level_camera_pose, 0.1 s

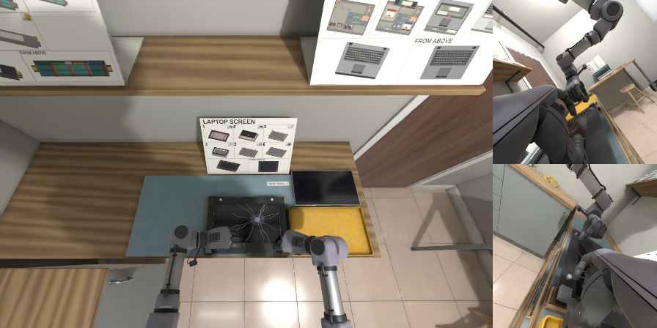R 161 857 30, -7 100 1, -98 -7 20, 19, tips 15 23 108, 23 70 110, 5 44 75, -11 40 66, -27 38 59. L -33 847 46, 64 77 1, -77 64 -6, 20, tips 16 -22 109, 23 -70 110, 5 -44 74, -11 -40 66, -27 -38 60. Base. Head 0 64. Camera 917, 0 90 43, 100 0 0
R540714258493600501402493520019t500500500i500500500m500500500r500500500l500500500 L492712261564577501423564494020t500500500i500500500m500500500r500500500l500500500 B500500500 E500500

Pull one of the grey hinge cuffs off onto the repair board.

R540717257493600500402493519019r500501500 L498713260564577500423564495020m500500501l500500501
